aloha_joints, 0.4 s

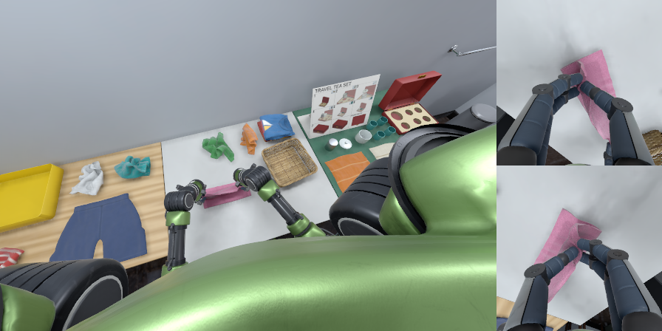R joints -26 -21 121 9 -59 165, 367 -67 879, 4 0 -100, -78 -63 -4, 0, tips 0 -10 144, 12 5 147, -12 4 147. L joints -12 -25 124 14 -59 158, 365 137 880, 5 0 -100, 85 -52 4, 0, tips 0 10 146, 12 -3 147, -12 -5 146. Torso joints 697. Base. Camera 91 -17 1682, 42 -12 -90, -27 -96 0
[-0.216, -0.438, 2.166, 0.239, -1.025, 2.753, 0.00, 0.000, 0.010, 0.146, 0.012, -0.003, 0.147, -0.012, -0.005, 0.146, -0.456, -0.361, 2.113, 0.152, -1.030, 2.878, 0.00, 0.000, -0.010, 0.144, 0.012, 0.005, 0.147, -0.012, 0.004, 0.147, 0.697, 0.000, 0.000, 0.000]

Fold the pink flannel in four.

[-0.229, -0.521, 2.287, 0.260, -1.086, 2.725, 0.00, 0.000, -0.019, 0.128, 0.012, 0.020, 0.134, -0.012, 0.016, 0.135, -0.515, -0.436, 2.234, 0.129, -1.082, 2.911, 0.00, 0.000, 0.018, 0.128, 0.012, -0.017, 0.134, -0.012, -0.019, 0.134, 0.697, 0.000, 0.000, 0.000]
